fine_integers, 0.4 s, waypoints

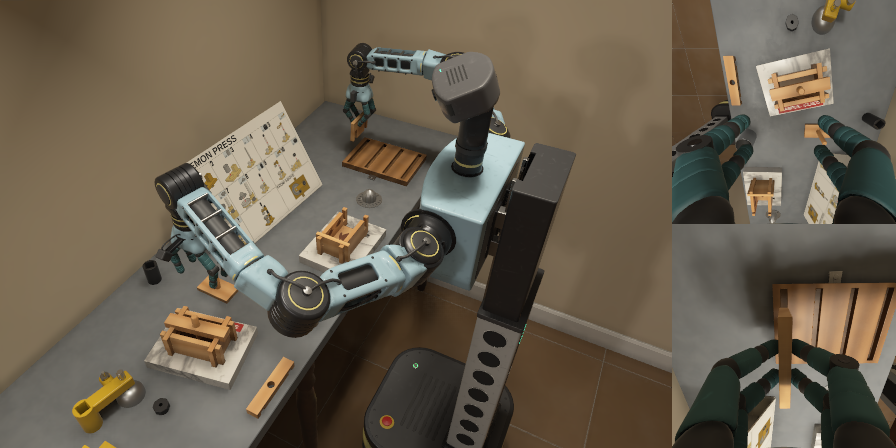R 540 -449 146, 0 0 -100, -100 0 0, 5, tips 18 -10 130, 19 12 131, -19 11 131, -19 -10 130. L 462 430 283, 0 0 -100, 100 -1 0, 70, tips 19 43 131, 19 -43 131, -19 -43 131, -19 43 131. Base. Camera -170 977 1113, 37 -65 -67, -88 -48 -1
54044,-44900,14554,-22166,22246,-32,537,1848,-989,12997,1857,1167,13058,-1857,1132,13062,-1857,-1033,13031,46210,43027,28285,22335,22082,-68,6963,1865,4286,13099,1857,-4297,13121,-1857,-4303,13109,-1857,4261,13113,0,0,0

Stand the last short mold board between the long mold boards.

53552,-43962,18127,-21183,23203,-11,0,1847,1132,11818,1857,-1904,11080,-1857,-2117,10951,-1857,2061,11000,46203,43037,28283,22334,22083,-65,6923,1864,4268,13099,1857,-4295,13121,-1857,-4298,13118,-1857,4303,13112,-1,-1,3
